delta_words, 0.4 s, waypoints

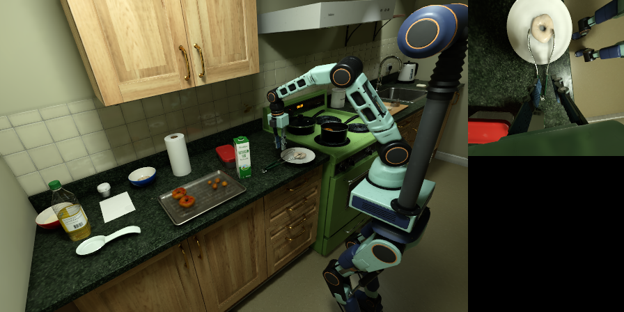R 201 565 1158, 8 100 4, 63 -2 -78, 28. Base. Camera 1626, -5 46 89, 100 10 0

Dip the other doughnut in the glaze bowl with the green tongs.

R left 24 up 12 away 3 tipnear 3 cw 14 tipleft 7 B500500500
